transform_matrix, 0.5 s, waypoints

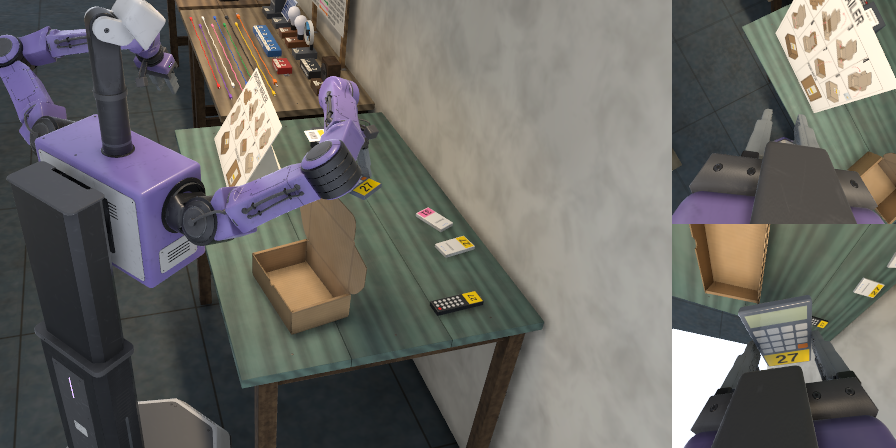R 452 -349 344, 1 -31 -95, 100 -2 1, 74. L 448 280 383, 48 14 -87, 26 -97 -2, 34. Base. Camera -751 -1070 1229, 68 43 -59, 58 -81 7
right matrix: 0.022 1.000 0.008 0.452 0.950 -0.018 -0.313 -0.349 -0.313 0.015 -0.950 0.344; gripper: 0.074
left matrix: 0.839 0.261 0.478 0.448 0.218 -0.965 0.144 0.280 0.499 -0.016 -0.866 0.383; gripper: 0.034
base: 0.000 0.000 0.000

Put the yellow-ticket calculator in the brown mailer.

right matrix: 0.195 0.979 -0.064 0.350 0.931 -0.205 -0.303 -0.277 -0.310 -0.001 -0.951 0.319; gripper: 0.066
left matrix: 0.840 0.267 0.472 0.449 0.224 -0.963 0.147 0.279 0.495 -0.018 -0.869 0.383
